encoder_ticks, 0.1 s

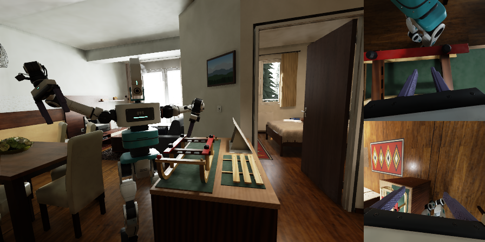R joints -5 115 32 80 -49 100 -129, 407 -435 445, 26 32 -91, -60 -69 -42, 128. L joints 69 97 -56 129 -61 99 92, 246 338 217, -17 -26 -95, -83 56 0, 44. Torso joints 389. Base. Camera 1387 -187 504, -92 38 -14, 39 92 -5
1994,3354,2411,2959,1488,3191,578,128,2837,3155,1413,3515,1354,3171,3092,44,389,0,0,2048

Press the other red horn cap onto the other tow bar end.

1994,3354,2411,2959,1488,3191,579,128,2858,3284,1353,3520,1358,3168,2940,44,389,0,0,2048
